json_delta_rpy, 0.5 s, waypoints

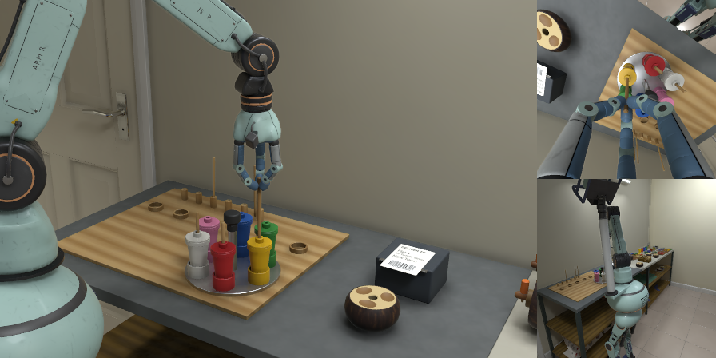R 363 -252 236, 3 -2 -100, 3 100 -2, 3, tips 0 -10 147, 8 5 146, -8 5 146. Base. Camera -617 -914 683, 79 51 -35, 55 -84 1

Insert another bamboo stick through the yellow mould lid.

{"arm": {"position": {"x": 1.0, "y": -0.6, "z": -64.0}, "grip": 0.00, "thumb": {"thumb_x": 0.0, "thumb_y": 4.2, "thumb_z": -2.0}, "index": {"index_x": -4.7, "index_y": -2.9, "index_z": -2.8}, "middle": {"middle_x": 5.3, "middle_y": -3.0, "middle_z": -2.9}}, "base": {"forward": 0.1, "left": 0.0, "turn_left": 0.0}}
